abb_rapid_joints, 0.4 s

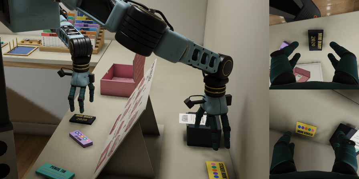R joints 41 67 -66 80 -106 64 119, 449 -452 115, 4 -1 -100, 28 96 0, 112, tips 18 -66 131, 19 66 131, -19 66 131, -19 -66 131. L joints 38 21 -97 110 35 -85 -41, 224 7 76, 0 0 -100, 71 70 0, 80, tips 19 48 131, 19 -48 131, -19 -48 131, -19 48 131. Torso joints 869. Base. Camera -255 -1150 655, 48 79 -39, 86 -51 3
T_ROB_R: MoveAbsJ [41.3,67.1,-66.0,80.0,-105.6,63.9,119.1], vmax, fine, tool0;
T_ROB_R: g_MoveTo 111.7;
T_ROB_R: Set_thumb [18.5,-66.4,131.2];
T_ROB_R: Set_index [18.6,66.2,131.2];
T_ROB_R: Set_middle [-18.6,66.1,131.2];
T_ROB_R: Set_ring [-18.6,-66.1,131.3];
T_ROB_L: MoveAbsJ [37.7,21.2,-97.0,110.2,34.9,-85.4,-40.9], vmax, fine, tool0;
T_ROB_L: g_MoveTo 80.0;
T_ROB_L: Set_thumb [18.6,48.2,131.1];
T_ROB_L: Set_index [18.6,-48.1,130.8];
T_ROB_L: Set_middle [-18.6,-47.9,131.3];
T_ROB_L: Set_ring [-18.6,48.2,131.3];
Set_torso [868.8];
Set_base [0.0,0.0,0.0];

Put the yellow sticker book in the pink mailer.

T_ROB_R: MoveAbsJ [37.6,64.0,-65.4,68.9,-105.0,57.2,129.8], vmax, fine, tool0;
T_ROB_R: Set_thumb [18.5,-65.6,131.2];
T_ROB_R: Set_index [18.6,66.1,131.6];
T_ROB_R: Set_middle [-18.6,66.4,130.9];
T_ROB_L: MoveAbsJ [37.7,21.4,-97.0,110.3,34.9,-85.4,-40.9], vmax, fine, tool0;
T_ROB_L: Set_thumb [18.6,48.2,130.8];
T_ROB_L: Set_index [18.6,-48.1,130.7];
T_ROB_L: Set_middle [-18.6,-47.9,130.8];
T_ROB_L: Set_ring [-18.6,48.5,130.9];
